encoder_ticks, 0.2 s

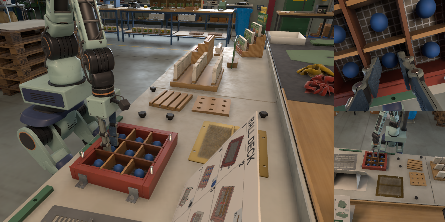R joints 26 24 -7 130 7 26 -39, 335 -193 48, 0 0 -100, 0 -100 0, 32. Torso joints 338. Base. Camera 714 -733 500, -28 84 -46, 95 32 0
2348,2322,1971,3528,2123,2345,1608,32,338,0,0,2048

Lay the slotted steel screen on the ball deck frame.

2341,2276,1958,3518,2110,2401,1621,32,338,0,0,2048
